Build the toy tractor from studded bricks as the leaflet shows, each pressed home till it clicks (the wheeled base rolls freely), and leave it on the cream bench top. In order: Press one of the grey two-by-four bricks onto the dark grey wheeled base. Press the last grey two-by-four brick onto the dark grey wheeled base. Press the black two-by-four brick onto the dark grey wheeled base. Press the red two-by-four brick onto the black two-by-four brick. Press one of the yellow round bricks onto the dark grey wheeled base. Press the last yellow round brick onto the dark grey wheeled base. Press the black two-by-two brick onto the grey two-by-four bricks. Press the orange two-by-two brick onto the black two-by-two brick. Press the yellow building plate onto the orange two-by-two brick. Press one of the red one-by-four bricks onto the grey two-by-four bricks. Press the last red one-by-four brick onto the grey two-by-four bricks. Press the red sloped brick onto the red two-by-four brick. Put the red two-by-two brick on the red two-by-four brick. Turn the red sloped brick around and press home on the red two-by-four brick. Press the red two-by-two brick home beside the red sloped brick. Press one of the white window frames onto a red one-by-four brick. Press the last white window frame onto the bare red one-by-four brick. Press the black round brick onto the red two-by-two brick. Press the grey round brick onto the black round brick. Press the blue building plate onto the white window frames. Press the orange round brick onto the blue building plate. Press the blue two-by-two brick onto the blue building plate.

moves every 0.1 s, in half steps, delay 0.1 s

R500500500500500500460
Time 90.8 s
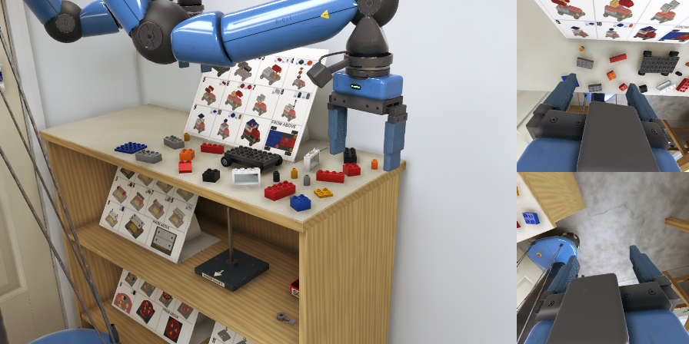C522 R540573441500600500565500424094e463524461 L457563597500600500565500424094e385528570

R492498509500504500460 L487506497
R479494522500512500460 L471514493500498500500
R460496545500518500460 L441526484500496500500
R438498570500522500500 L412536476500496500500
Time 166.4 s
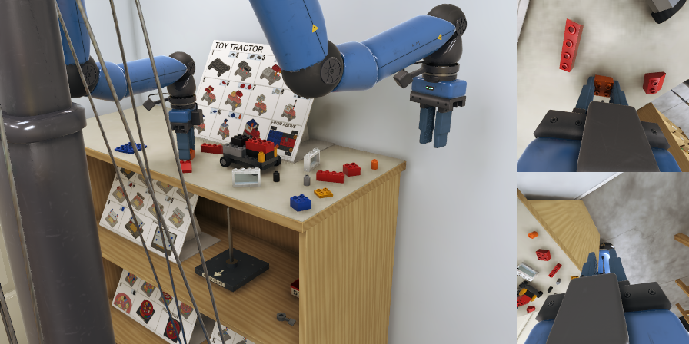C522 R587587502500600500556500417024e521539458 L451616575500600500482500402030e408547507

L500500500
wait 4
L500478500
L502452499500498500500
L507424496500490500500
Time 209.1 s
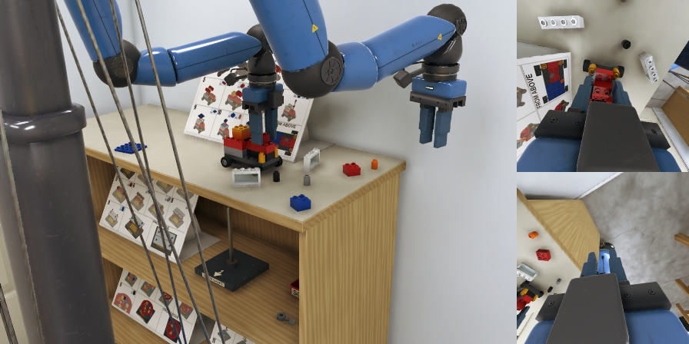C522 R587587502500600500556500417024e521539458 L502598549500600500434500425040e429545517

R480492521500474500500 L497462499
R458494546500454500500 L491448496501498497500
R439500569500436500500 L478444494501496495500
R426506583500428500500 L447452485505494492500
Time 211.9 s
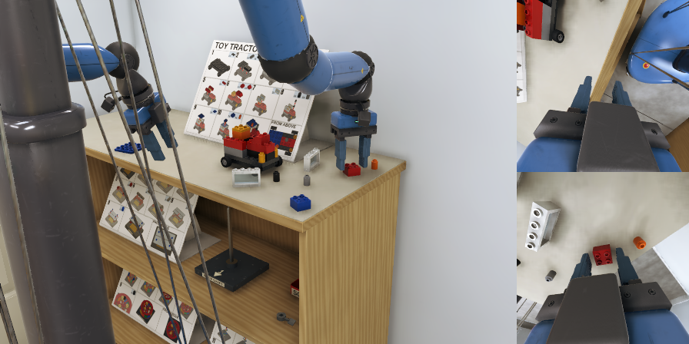C522 R553614540500600500597500526047e513536474 L446599533529594519453531417040e364530477

R500506500500500500460
R500502500
R500500500500500500461
hold
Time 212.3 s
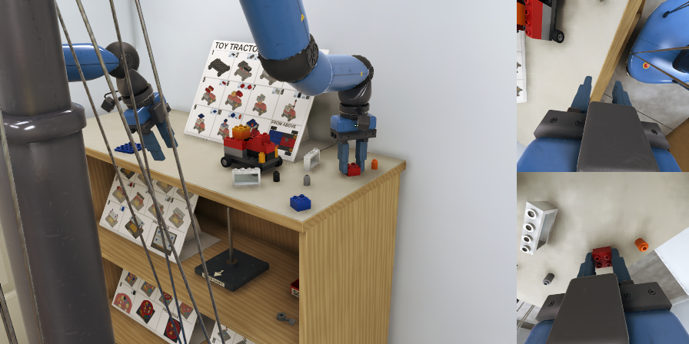C522 R553616540500600500597500526031e513536475 L446599533529594519453531417040e364530477

hold
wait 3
R500480500
R498458501
R494430501500496500500
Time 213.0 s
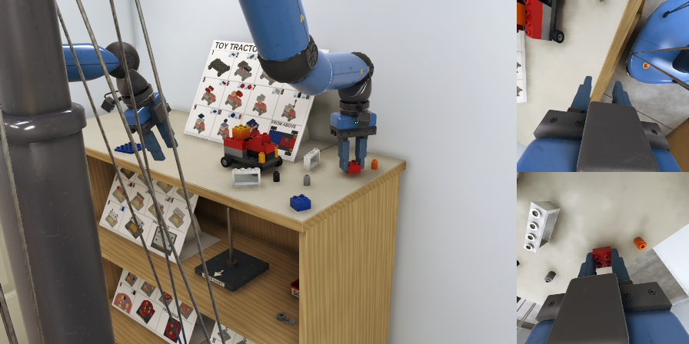C522 R553613540500600500597500526030e512536474 L446599533528594519453531417040e364530477

R483410503500492500500
R455406510500484500500
R429416517498478501500
R408432522498474501500
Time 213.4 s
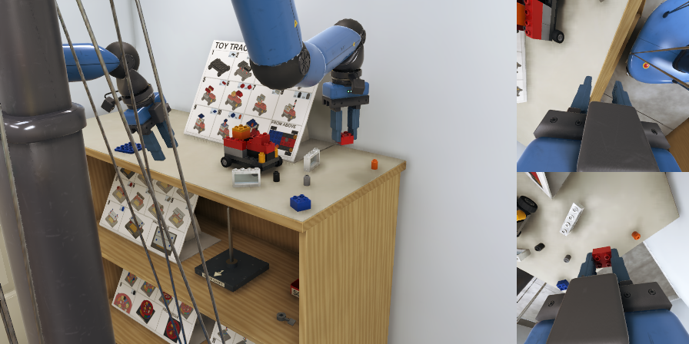C522 R548596542501600500595499532030e509538472 L446599533528594519453531417040e364530477

R396448524498472501500
R388462527500470500500
R386472528501468502500
R385482529499468503500
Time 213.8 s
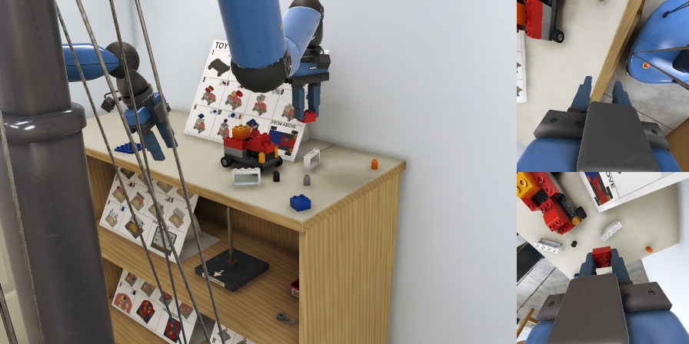C522 R523583547501600500584499554030e501539472 L446599533528594519453531417040e364530477

R386492528498470501500
R400510524500472500500
R421524519501474502500
R453534511501484502500
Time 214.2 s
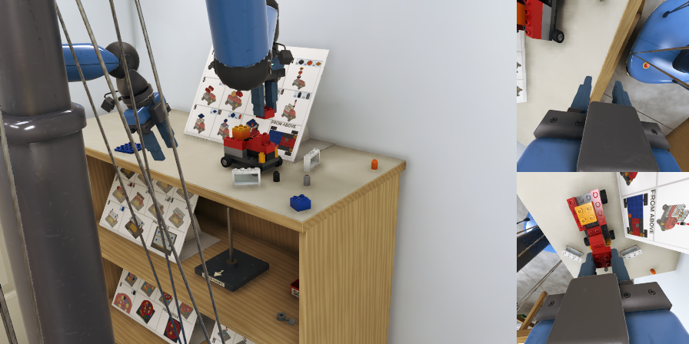C522 R503583552501600500572500570030e494539475 L446599533528594519453531417040e364530477

R480540505501492502500
R496532500
R500518500
hold
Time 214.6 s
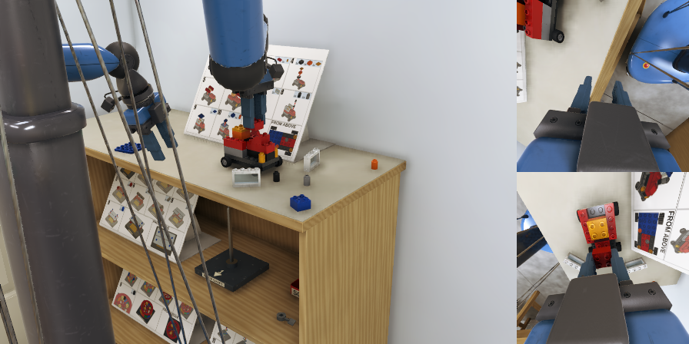C522 R496591554500600500566500575030e492539475 L446599533528594519453531417040e364530477

R500502500
hold
hold
R502506499
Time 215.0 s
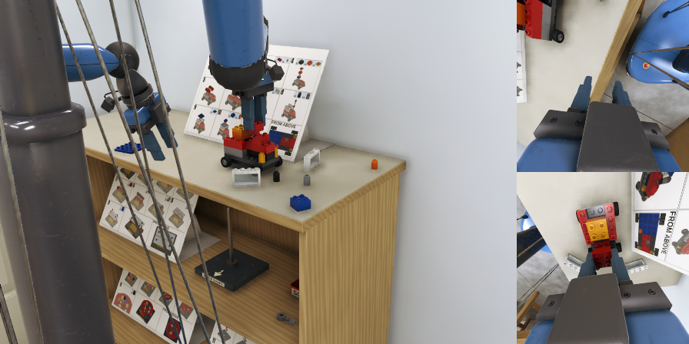C522 R496591554500600500566500575030e492539475 L445599533529594519453531417040e364530477

R501514497
R501518497
R502518496
R502514499
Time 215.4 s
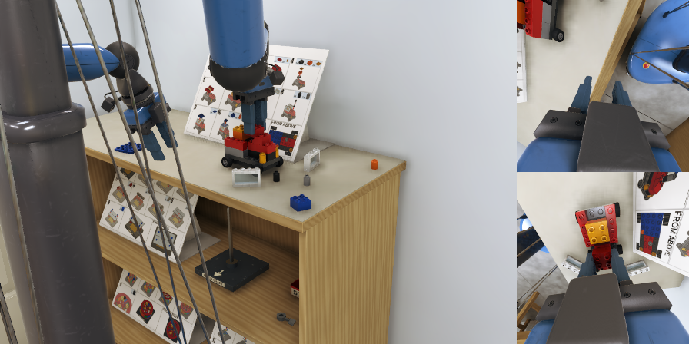C522 R496594554500600500566500575030e492539474 L446599533528594519453531417040e364530477

R500510500
R500506500
R500504500
R500502500
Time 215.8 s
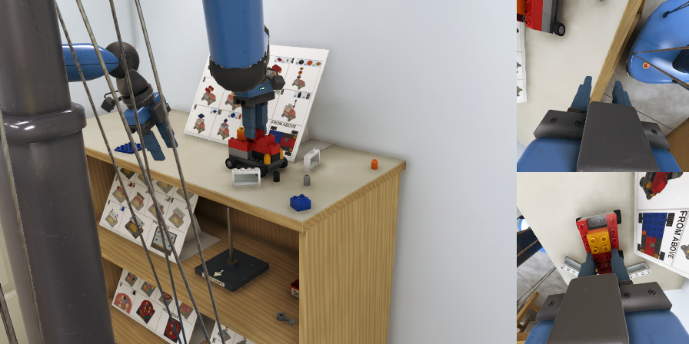C522 R496597554500600500566500575030e492539474 L446599533529594519453531417040e364530477

R500502500
hold
R500502500
R500504500
